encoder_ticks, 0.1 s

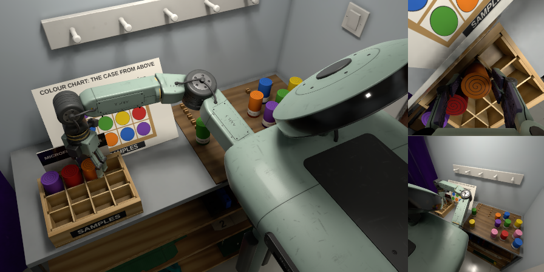R joints -4 110 -87 85 -70 95 134, 591 417 885, 0 0 -100, -69 -72 0, 64. Torso joints 545. Base. Camera -128 406 1709, 60 -32 -73, -45 -89 2
2001,3299,1061,3012,1249,3129,3574,64,545,0,0,2048

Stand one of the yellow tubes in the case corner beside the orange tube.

1997,3308,1073,2997,1256,3146,3570,64,546,0,0,2048
